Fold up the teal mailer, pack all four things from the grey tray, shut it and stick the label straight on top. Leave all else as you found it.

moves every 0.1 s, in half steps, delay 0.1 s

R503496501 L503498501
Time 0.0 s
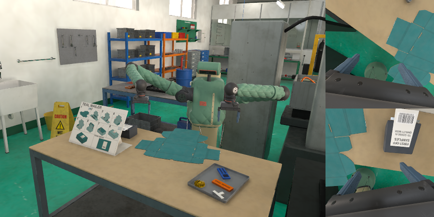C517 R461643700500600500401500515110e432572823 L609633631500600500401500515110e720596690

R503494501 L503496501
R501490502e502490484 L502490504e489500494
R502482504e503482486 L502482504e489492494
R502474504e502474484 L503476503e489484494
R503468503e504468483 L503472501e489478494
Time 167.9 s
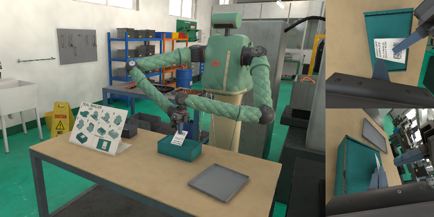C517 R532653619520540410472415456000e444559739 L528645607500600500580500560000e654608599

R507524509 L489540509500530500500
R506520508 L491542507
R506516508 L495544507
R507510505 L498540504
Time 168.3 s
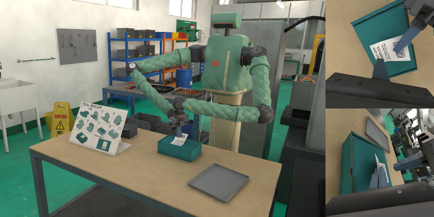C517 R532658621520540411472415455000e445564739 L526654609500600500592500539000e652608600

L500522503
L501508502
hold
hold
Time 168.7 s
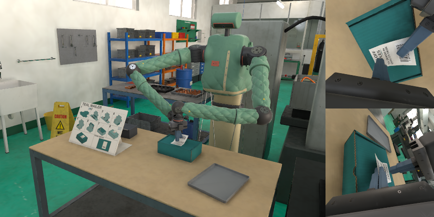C517 R533660621520540411472415456000e445565739 L525659609500600500592500539000e651610601

L503508500
L503518500
L504522502
L504516502
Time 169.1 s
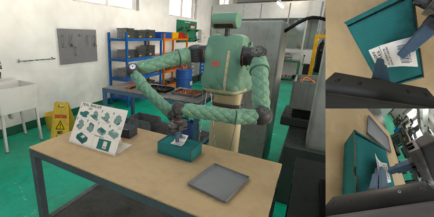C517 R533660621520540411472415456000e445565739 L525662609500600500592500540000e651611602

L503512500
L503510500
hold
R503498500502500499514
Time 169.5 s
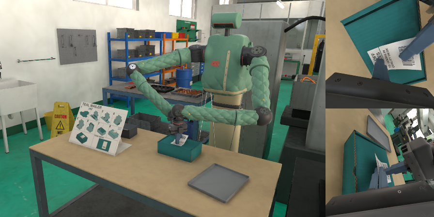C517 R533660621520540411472415456000e445565739 L525664609500600500592500540000e652612602

R503496500
R502492499500500500516
R500488497e499494493
R500484497e499492493
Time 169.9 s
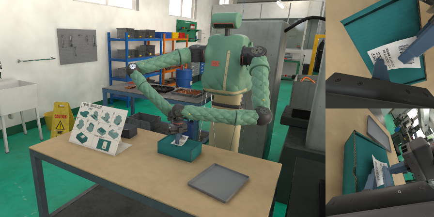C517 R533660621520541411471415455016e445565739 L525664609500600500592500540000e651612602

R511486514e498496501
R523488536e497500510
R528490562e495506526
R523488581500500500509e491508550 L501506502
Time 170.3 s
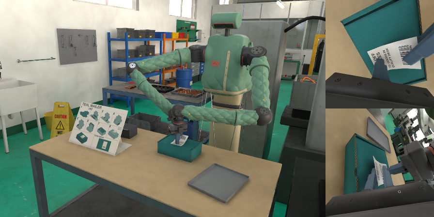C517 R534657624520540411471415455016e444563740 L525664609500600500592500540000e651612602

R500484594494500502500e486522599 L501492502
R475478601491500505518e484518635 L506480508
R454474597489500506500e485498636 L521478534
R445470586491500505508e489478623 L538488559
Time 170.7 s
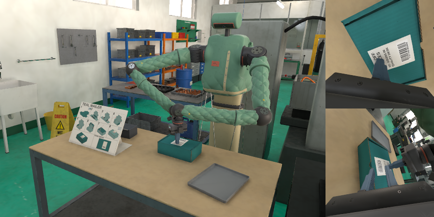C517 R535655640519539410472414457029e441566759 L525664609500600500592500540000e651612602

R439470571494500505500e493468615 L534506547
R432468559494500505509e496462609 L518516519
R429468548 L504518502
R426468548495500504508 L500516500
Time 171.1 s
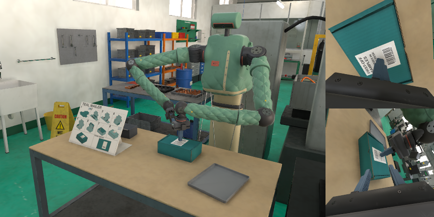C517 R521648658518534408476411462051e440559784 L530663618500600500592500540000e656614603

R426466548494500502500 L500506500
R432470546494500502500 L500504500
R455480530 L500492500
R485490510 L504480505
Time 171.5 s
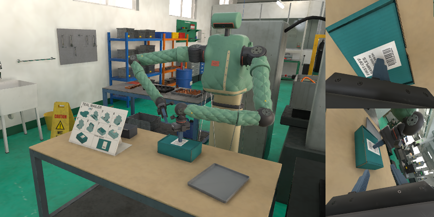C517 R506643667517531407477409465059e442552806 L530664618500600500592500540000e656614603

L521478530
L537488554
L533504548
L517514522
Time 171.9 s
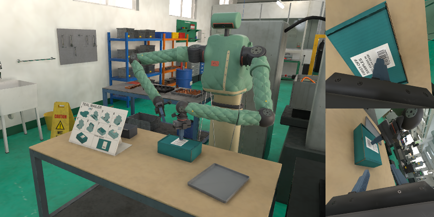C517 R503642668517531407477409466059e443552809 L533662623500600500592500540000e658615603

L505518503
L501516502
L500506500
L502506499
